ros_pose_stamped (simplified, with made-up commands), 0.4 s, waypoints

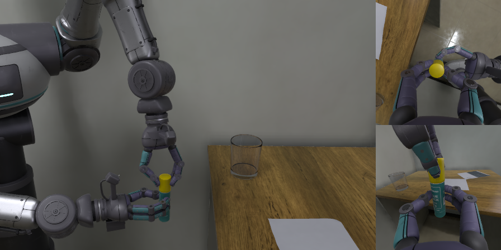R 352 225 897, 24 97 0, 97 -24 0, 13, tips 0 -12 95, 8 12 96, -8 12 96. L 352 227 936, 25 -2 -97, -22 -97 -3, 11, tips 0 11 94, 8 -12 97, -8 -12 96. Camera 820 -6 1257, -79 47 -39, 51 86 1
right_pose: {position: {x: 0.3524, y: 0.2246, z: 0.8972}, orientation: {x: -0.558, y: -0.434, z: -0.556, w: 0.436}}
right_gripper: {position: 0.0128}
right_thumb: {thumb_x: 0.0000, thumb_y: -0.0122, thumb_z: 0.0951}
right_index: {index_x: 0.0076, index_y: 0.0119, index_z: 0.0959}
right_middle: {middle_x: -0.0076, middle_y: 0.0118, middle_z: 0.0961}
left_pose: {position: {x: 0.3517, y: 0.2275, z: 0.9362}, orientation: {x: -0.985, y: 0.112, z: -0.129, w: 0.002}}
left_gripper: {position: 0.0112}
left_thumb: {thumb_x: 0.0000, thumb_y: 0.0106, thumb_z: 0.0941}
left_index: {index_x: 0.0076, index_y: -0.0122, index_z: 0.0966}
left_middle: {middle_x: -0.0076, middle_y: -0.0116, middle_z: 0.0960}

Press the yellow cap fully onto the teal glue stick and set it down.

right_pose: {position: {x: 0.3523, y: 0.2254, z: 0.9000}, orientation: {x: -0.557, y: -0.434, z: -0.557, w: 0.437}}
right_gripper: {position: 0.0000}
right_thumb: {thumb_x: 0.0000, thumb_y: 0.0132, thumb_z: 0.0792}
right_index: {index_x: 0.0076, index_y: -0.0108, index_z: 0.0831}
right_middle: {middle_x: -0.0076, middle_y: -0.0117, middle_z: 0.0832}
left_pose: {position: {x: 0.3514, y: 0.2283, z: 0.9431}, orientation: {x: -0.986, y: 0.112, z: -0.126, w: 0.000}}
left_gripper: {position: 0.0002}
left_thumb: {thumb_x: 0.0000, thumb_y: -0.0051, thumb_z: 0.0863}
left_index: {index_x: 0.0076, index_y: 0.0047, index_z: 0.0887}
left_middle: {middle_x: -0.0076, middle_y: 0.0045, middle_z: 0.0891}
